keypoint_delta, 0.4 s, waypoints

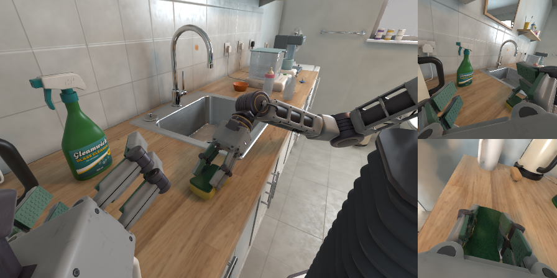R 6 335 385, -52 58 -62, -76 1 65, 45. L -125 157 178, -23 7 97, 87 -44 24, 112. Camera 532, 1 51 86, 100 -2 0

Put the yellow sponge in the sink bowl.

R470504540495498503501497497 L498501501501500500501499500
